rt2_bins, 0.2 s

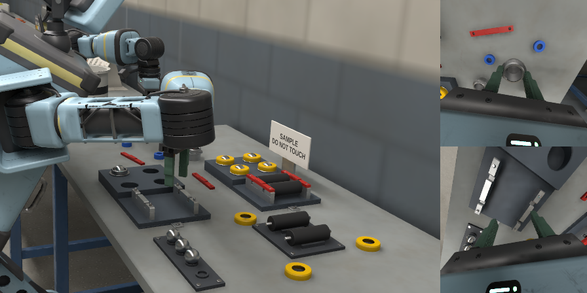R 390 -159 93, -1 0 -100, 62 79 -1, 70. L 420 346 123, -1 1 -100, -1 100 1, 43. Base. Camera 53 -1456 564, 31 91 -28, 95 -31 6

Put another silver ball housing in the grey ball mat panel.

0 146 90 128 128 129 128 94 115 85 129 128 128 128 178 128 128 128
